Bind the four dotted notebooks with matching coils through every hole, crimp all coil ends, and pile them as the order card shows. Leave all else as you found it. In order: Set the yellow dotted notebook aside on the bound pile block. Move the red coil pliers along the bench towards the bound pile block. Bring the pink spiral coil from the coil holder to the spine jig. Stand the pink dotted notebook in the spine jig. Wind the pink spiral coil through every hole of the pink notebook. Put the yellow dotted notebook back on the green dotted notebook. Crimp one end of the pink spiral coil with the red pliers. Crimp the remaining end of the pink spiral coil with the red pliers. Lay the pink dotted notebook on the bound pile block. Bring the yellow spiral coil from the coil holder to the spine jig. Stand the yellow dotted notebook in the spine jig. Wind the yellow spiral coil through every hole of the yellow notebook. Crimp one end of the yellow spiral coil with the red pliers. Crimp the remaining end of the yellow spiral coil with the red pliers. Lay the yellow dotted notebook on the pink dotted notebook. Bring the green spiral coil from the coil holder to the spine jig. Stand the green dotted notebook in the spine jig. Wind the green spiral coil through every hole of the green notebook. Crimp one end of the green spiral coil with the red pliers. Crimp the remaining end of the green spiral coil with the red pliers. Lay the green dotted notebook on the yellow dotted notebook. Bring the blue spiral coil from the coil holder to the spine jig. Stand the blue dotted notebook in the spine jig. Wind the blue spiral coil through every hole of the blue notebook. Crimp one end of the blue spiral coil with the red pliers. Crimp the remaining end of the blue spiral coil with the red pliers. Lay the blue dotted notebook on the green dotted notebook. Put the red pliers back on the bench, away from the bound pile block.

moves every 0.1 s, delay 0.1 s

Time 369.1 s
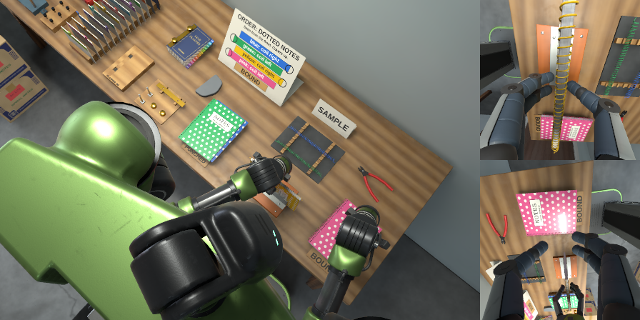C570 R575776300500600500433500426036t500473645i512526647m488526647e530743210 L526801343501600500567500574017t500517645i512484647m488482646e436743292

Lt500495500i500506500m500504500
Li500506500m500504500
Lt500495500i500506499m500504500
Lt500501500i500501499m500504500
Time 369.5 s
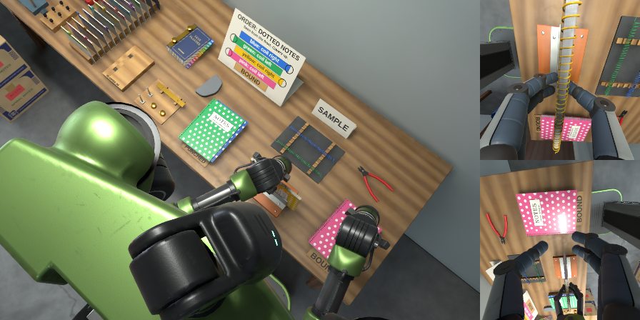C570 R575776300500600500433500426036t500473645i512526647m488526647e530743210 L526801342501600500567499574008t500513646i512490647m488487646e436743292

Lm500504500
Lt500501499m500505500
Lm500505500
Lm500505500
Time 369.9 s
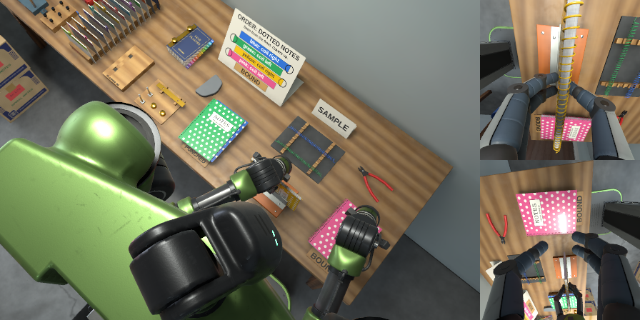C570 R575776300500600500433500426036t500473645i512526647m488526647e530743210 L526801342501600500567499574007t500514645i512490647m488491647e436743292

Lt500493497i500505498m500504498
Lt500484493i500511495m500510495
Lt500476488i500517492m500516491
Li500517492m500517491
